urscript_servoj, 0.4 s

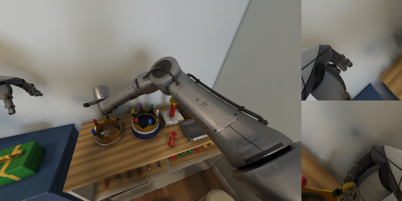R joints 105 6 -110 75 68 -45 89, 680 238 125, 0 0 -100, 94 35 0, 12, tips 16 36 134, 26 64 136, 7 64 135, -11 47 60. L joints 46 110 -37 123 89 -58 39, 546 487 341, 0 0 -100, -100 0 0, 104, tips 9 10 133, 25 -112 135, 6 -113 135, -11 -113 131. Torso joints 699. Base. Camera 141 -6 612, 79 -10 -61, -12 -99 0
servoj([1.8380, 0.1030, -1.9114, 1.3093, 1.1877, -0.7891, 1.5607]) # right
rq_move(226) # right
set_thumb([0.016, 0.036, 0.134]) # right
set_index([0.026, 0.064, 0.136]) # right
set_middle([0.007, 0.064, 0.135]) # right
set_ring([-0.011, 0.047, 0.060]) # right
servoj([0.8105, 1.9152, -0.6422, 2.1396, 1.5527, -1.0052, 0.6787]) # left
rq_move(0) # left
set_thumb([0.009, 0.010, 0.133]) # left
set_index([0.025, -0.112, 0.135]) # left
set_middle([0.006, -0.113, 0.135]) # left
set_ring([-0.011, -0.113, 0.131]) # left
set_torso([0.699])
set_base([0.000, 0.000, 0.0000])

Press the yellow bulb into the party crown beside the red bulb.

servoj([1.8284, 0.0997, -1.9274, 1.3348, 1.0790, -0.7922, 1.6587]) # right
rq_move(255) # right
set_thumb([0.018, 0.062, 0.123]) # right
set_index([0.023, 0.049, 0.130]) # right
set_middle([0.006, 0.050, 0.129]) # right
set_base([0.000, 0.000, 0.0002])
